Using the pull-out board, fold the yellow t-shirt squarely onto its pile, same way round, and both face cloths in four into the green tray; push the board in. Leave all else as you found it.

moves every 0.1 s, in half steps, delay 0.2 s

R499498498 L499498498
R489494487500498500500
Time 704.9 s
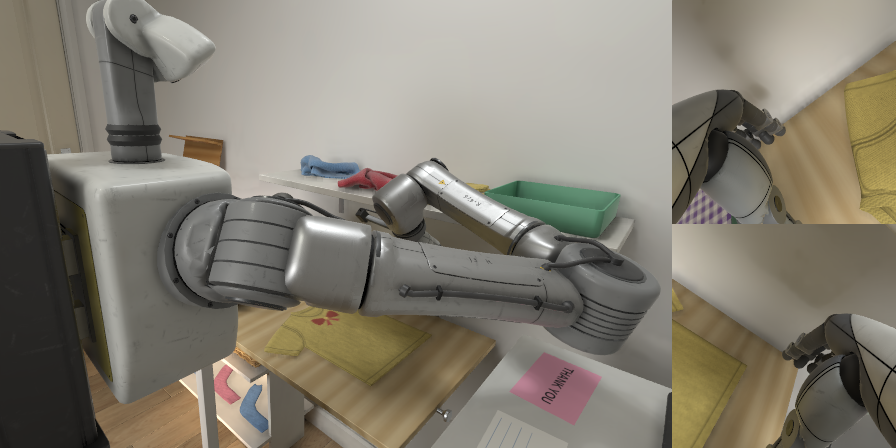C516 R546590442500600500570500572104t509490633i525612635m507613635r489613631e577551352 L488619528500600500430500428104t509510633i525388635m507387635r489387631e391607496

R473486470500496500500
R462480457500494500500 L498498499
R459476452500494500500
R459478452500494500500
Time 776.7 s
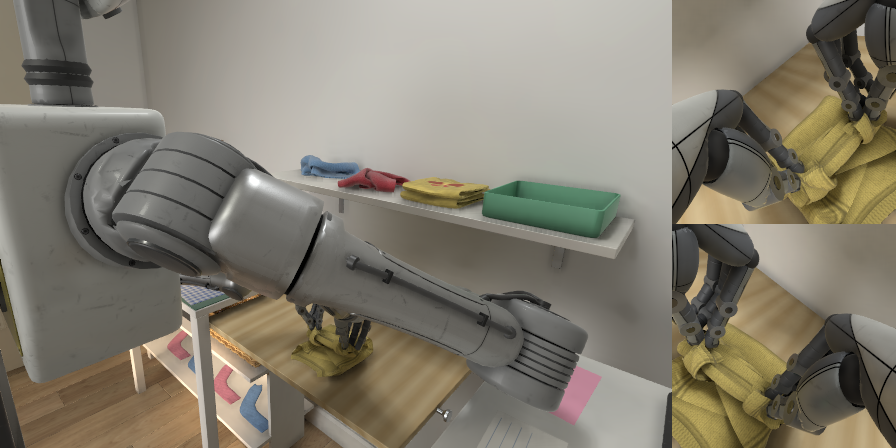C516 R511627440495599514549490587000t517542635i525554636m508554636r489551632e555563342 L491627459514599495415510449000t518456634i527444636m503449633r489450631e380594479

R490522489t506541477 L490522489t505463480
Rt506541477 L494512492t505463480
R497502497t506541477 Lt505463480
Rt506541477 Lt505463479
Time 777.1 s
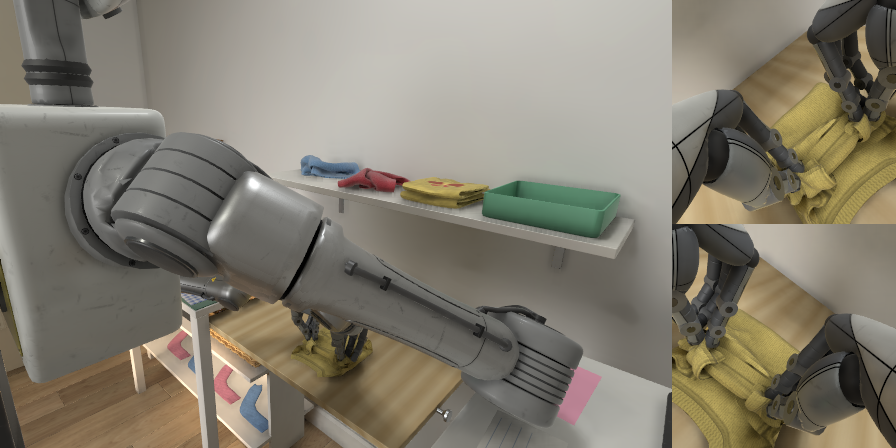C516 R509632438494599514549491587000t517542635i525554636m508554636r489551632e553567341 L489632456514599494415509449000t518456634i527444636m503449633r489450631e377597476

Rt506541477 Lt505463479
Rt506541477 Lt505463480
Rt506541477 Lt505463480
Rt506541477 Lt505463480
R501498502t506541477 L501498502t505463479
R507498506t506541477 L504498507t505463479
R508496508t506541477 L508498508t505463480
R508496508t506541477 L508496508t505463480
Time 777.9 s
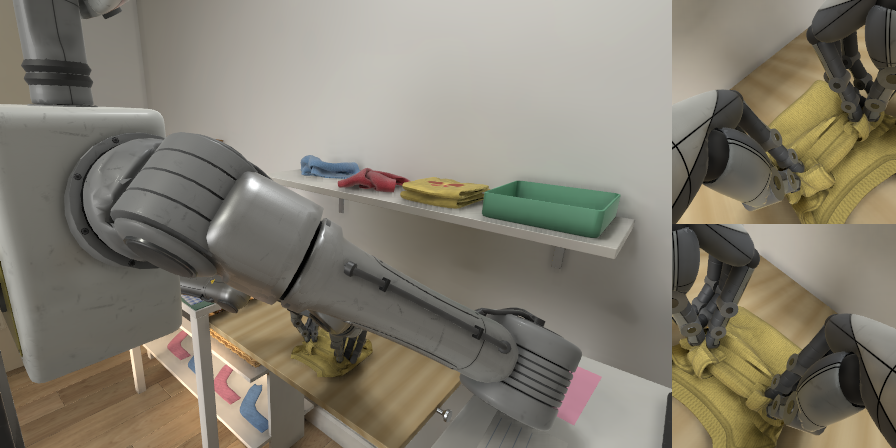C516 R509633438494599514549491587000t517542635i525554636m508554636r489551632e553567341 L489633456514599494414509449000t518456634i527444636m503449633r489450631e377597476

R508496508t506541477 L508496508t505463480
R506496508t506541477 L506496508t505463480
Rt506541477 Lt505463480
R500498500t506541477 Lt505463479
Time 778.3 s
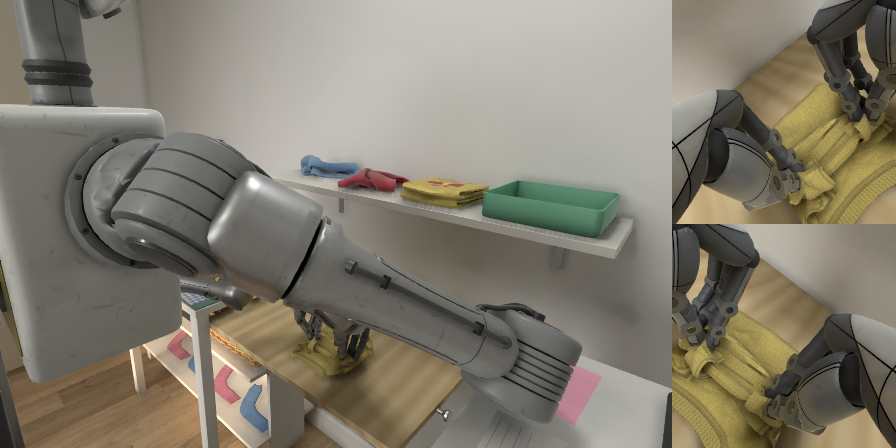C516 R510632440494599514549491587000t517542635i525554636m508554636r489551632e553566342 L491632458514599494414508449000t518456634i527444636m503449633r489450631e379596477

Rt506541477 L500498500t505463479
Rt506541477 Lt505463480
Rt506541477 Lt505463480
R500498500t506541477 Lt505463480
Rt506541477 Lt505463479
R502498501t506541477 L498500499t505463479
Rt506541477 Lt505463480
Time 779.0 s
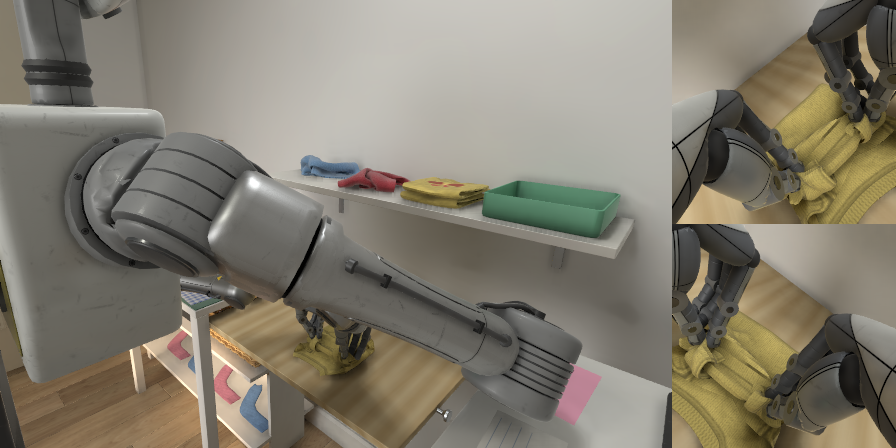C516 R511632440494599514549491587000t517542635i525554636m508554636r489551632e553565342 L492632459514599494414509449000t518456634i527444636m503449633r489450631e379596477

Rt506541477 Lt505463480
Rt506541477 Lt505463479
Rt506541477 Lt505463479
Rt506541477 Lt505463480
Rt505541479 Lt505464480i491526487m503508496
R497498497t503529486i496487493m498494495r500506500 Lt503475488i494515493m503502498r500495501
R495498495t500504497i499504499m499510500r500512500 L495498497t499499497i498497498m501488500r500485501
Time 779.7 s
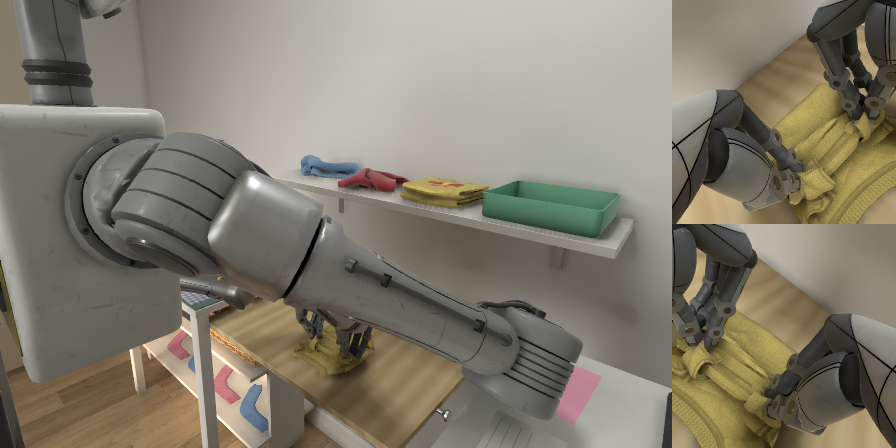C516 R512632440494599514549491587000t517542635i525554636m508554636r489551632e554565342 L492632459514599494414509449000t518456634i527444636m503449633r489450631e379596477

R495498495t498486500i500517500m499515500r500521500 L493496496t497516501i500485500m500480502r500482500
R495498495t497482500i500519500m500518499 L493496496t497520501i501482499m500483501r500482500
R496496493t497483501i500516500m500513500r500510500 L495498497t497518501i500486499m501487500r500490499e500494506
R496496493t499494500i500506499m500506500r500504500 L493498494t499507500i499495499m500494500r500494500
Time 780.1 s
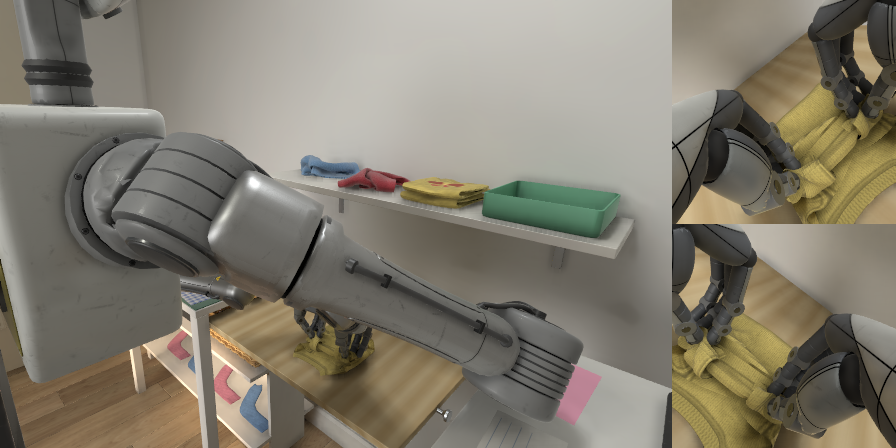C516 R511632440494599514549491587005t517541633i525561635m507563636r489564631e554565342 L491632458514599494414509449005t517458633i525438636m506437634r489436632e379596477

R495498495i500500499 L493496494t500501501i500501500m500498501
R495498495i500499500 L493496496r500499500
R495494495 L495494497t500499500i500501500
R497488495 L495490497
